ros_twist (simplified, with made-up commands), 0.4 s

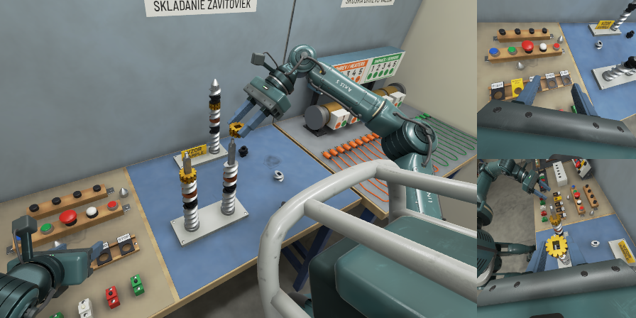R 499 -91 317, -3 76 -65, 100 4 0, 38. L 452 297 143, 70 -29 -66, -37 -93 1, 62. Base. Camera 61 175 651, 65 -41 -64, -48 -87 7

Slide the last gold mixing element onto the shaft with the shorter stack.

right_twist: {linear: {x: -0.002, y: 0.023, z: -0.051}, angular: {x: 0.00, y: 0.00, z: 0.00}}
right_gripper: {position: 0.000}
left_twist: {linear: {x: 0.000, y: 0.000, z: 0.000}, angular: {x: 0.00, y: 0.00, z: 0.00}}
left_gripper: {position: 0.062}
cmd_vel: {linear: {x: 0.000, y: 0.000}, angular: {z: 0.000}}
